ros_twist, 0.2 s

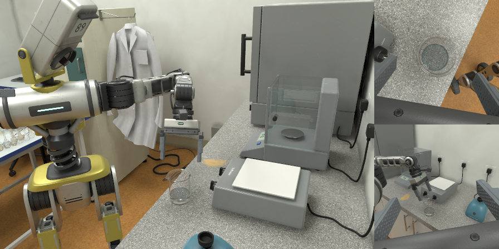R 259 -83 419, 15 99 -7, 96 -12 27, 110. L 265 362 145, 36 -23 -90, -53 -85 0, 110. Camera 1058 115 600, -87 30 -38, 34 94 -4

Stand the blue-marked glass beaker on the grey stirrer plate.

right_twist: {linear: {x: 0.000, y: 0.000, z: 0.000}, angular: {x: 0.00, y: 0.00, z: 0.00}}
right_gripper: {position: 0.110}
left_twist: {linear: {x: 0.031, y: -0.025, z: -0.111}, angular: {x: 0.00, y: 0.00, z: 0.00}}
left_gripper: {position: 0.110}
